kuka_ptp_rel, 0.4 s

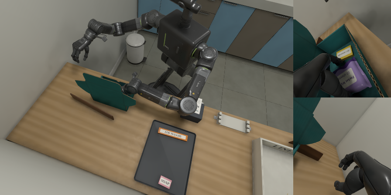R joints 44 49 -14 108 47 -68 16, 584 -320 1015, 42 7 -90, 89 15 43, 38, tips 15 20 124, 24 73 125, 6 74 125, -10 40 66, -22 39 60. L joints 78 25 -77 93 65 -59 16, 527 -21 873, 2 -2 -100, -61 79 -3, 96, tips 15 9 124, 24 -103 125, 6 -102 125, -10 -40 66, -22 -39 59. Torso joints 247. Base. Camera 764 433 1772, -37 -32 -87, -74 67 7

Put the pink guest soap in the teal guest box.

R: PTP_REL {A1 0.07, A2 0.03, A3 0.03, A4 0.05, A5 0.04, A6 -0.07, A7 0.02}
R: GRIP(38.3)
L: PTP_REL {A1 5.72, A2 0.07, A3 2.04, A4 1.17, A5 4.96, A6 -4.68, A7 0.69}
